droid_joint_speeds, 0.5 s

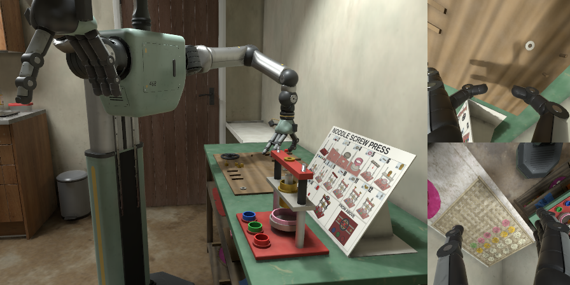R joints 4 139 -11 102 -73 46 13, 376 -545 440, 0 0 -100, 0 100 0, 126, tips 0 -75 145, 23 74 147, 0 74 147, -23 74 147. L joints 109 69 -128 107 -69 1 10, 445 424 120, -1 0 -100, 45 90 -1, 38, tips 0 30 129, 23 -102 130, 0 -26 130, -23 -102 129. Torso joints 749. Base. Camera 825 -883 469, -48 85 -22, 87 49 -1

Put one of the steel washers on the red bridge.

[0.00, -0.01, 0.00, 0.01, 0.01, -0.02, 0.01, 0.00, 0.000, 0.000, 0.000, 0.000, 0.000, 0.000, 0.000, 0.000, 0.000, 0.000, 0.000, 0.000, -0.37, 0.26, 0.14, -0.34, 0.17, -0.06, -0.50, 0.70, 0.000, -0.002, -0.007, 0.000, 0.001, 0.001, 0.000, -0.001, 0.002, 0.000, -0.002, 0.000, 0.006, 0.000, 0.000, 0.000]
